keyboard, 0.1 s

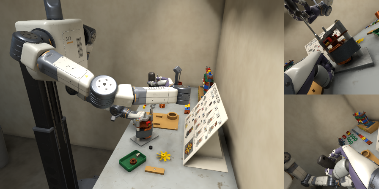R 49 327 928, -85 10 51, 52 6 85, 25, tips 17 23 125, 26 63 126, 6 63 126, -10 43 56, -22 41 51. L 24 627 958, 58 77 -26, -71 64 31, 0, tips 21 -44 80, 17 -48 124, 6 -44 74, -10 -41 66, -22 -39 60. Base. Camera 644, 0 39 92, 100 1 0

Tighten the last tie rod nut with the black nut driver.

R> e2 x15 index 0 0 -1
